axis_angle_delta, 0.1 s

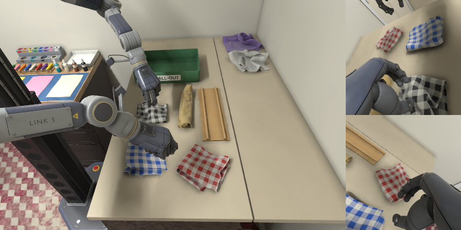R 512 -251 127, -1 10 -99, 100 6 -1, 32, tips 15 23 125, 24 70 126, 6 70 125, -10 41 66, -22 40 59. L 438 29 85, 0 0 -100, -55 83 0, 32, tips 15 -23 124, 24 -70 125, 6 -70 125, -10 -40 66, -22 -39 60. Base. Camera 602 -631 641, -8 71 -70, 100 4 -7

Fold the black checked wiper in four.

right position: 0.0 0.0 0.0; gripper: 3.2; thumb: 0.0 -0.1 -0.1; index: 0.0 0.0 0.0; middle: 0.0 0.1 0.0; ring: 0.0 0.0 0.0; little: 0.0 0.0 0.0
left position: 0.2 -0.9 -0.5; rotation: 0.01 -0.06 -1.00 7.0; gripper: 3.2; thumb: 0.0 0.0 0.0; index: 0.0 0.0 0.0; middle: 0.0 0.0 0.0; ring: 0.0 0.0 0.0; little: 0.0 0.0 0.0
